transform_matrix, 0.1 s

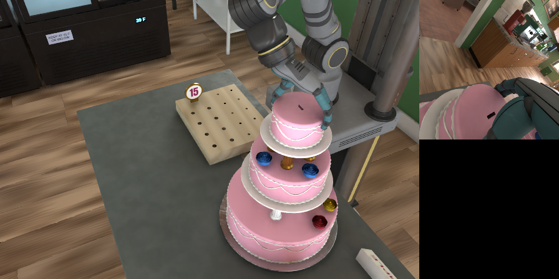R 365 290 1124, -4 -1 -100, -46 89 2, 81, tips 13 -15 101, 18 95 100, 4 93 104. Base. Camera 733 697 1571, -29 -65 -70, -91 42 -2
matrix: -0.888 -0.457 -0.045 0.365 -0.457 0.889 -0.006 0.290 0.043 0.015 -0.999 1.124; gripper: 0.081; thumb: 0.013 -0.015 0.101; index: 0.018 0.095 0.100; middle: 0.004 0.093 0.104
base: 0.000 0.000 0.000

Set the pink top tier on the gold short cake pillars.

matrix: -0.888 -0.458 -0.044 0.365 -0.458 0.889 -0.007 0.290 0.042 0.014 -0.999 1.114; thumb: 0.012 -0.012 0.101; index: 0.016 0.092 0.101; middle: 0.004 0.086 0.105
